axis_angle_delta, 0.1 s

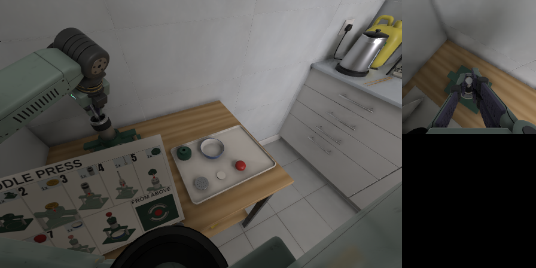R 758 99 251, 49 29 -82, 52 -86 1, 10. Base. Head -26 47. Camera 228 -36 575, 61 -31 -73, -45 -90 0

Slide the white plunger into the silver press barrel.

position: 0.0 0.0 0.0; gripper: 3.0
head: 0.2 -0.1
